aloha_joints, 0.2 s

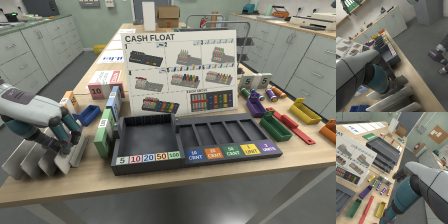R joints 47 110 22 107 105 -79 24, 595 -490 358, 0 0 -100, 100 0 0, 119, tips 21 -14 152, 30 130 154, 6 130 155. L joints 105 74 -56 127 119 -72 -40, 531 225 70, 0 -6 -100, 0 100 -6, 0, tips 21 -49 153, 30 -67 154, 5 -68 154. Torso joints 267. Base. Head -7 39. Camera 267 -10 368, 78 -9 -62, -12 -99 0
[1.841, 1.296, -0.980, 2.209, 2.078, -1.264, -0.698, 0.00, 0.021, -0.049, 0.153, 0.030, -0.067, 0.154, 0.005, -0.068, 0.154, 0.818, 1.922, 0.378, 1.870, 1.840, -1.372, 0.418, 1.00, 0.021, -0.014, 0.152, 0.030, 0.130, 0.154, 0.006, 0.130, 0.155, 0.267, 0.000, 0.000, 0.000, -0.120, 0.673]

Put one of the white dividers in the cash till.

[1.868, 1.281, -0.958, 2.202, 2.096, -1.294, -0.670, 0.00, 0.022, -0.062, 0.148, 0.029, -0.058, 0.151, 0.006, -0.063, 0.153, 0.818, 1.922, 0.378, 1.870, 1.840, -1.372, 0.418, 1.00, 0.021, -0.014, 0.152, 0.030, 0.130, 0.154, 0.006, 0.130, 0.155, 0.268, 0.000, 0.000, 0.000, -0.120, 0.673]
